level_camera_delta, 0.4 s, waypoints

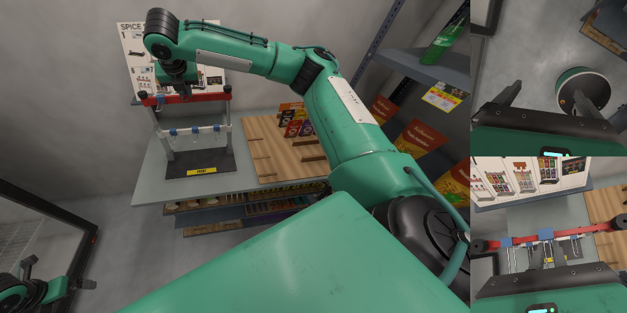R -170 265 521, -7 87 49, 99 0 15, 19. L -519 665 -7, 0 100 0, 90 0 43, 110. Base. Head -26 49. Camera 1487, 0 75 66, 100 0 0

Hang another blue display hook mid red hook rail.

R499504501500500500481 L500500500500500500500 B500500500 E501500
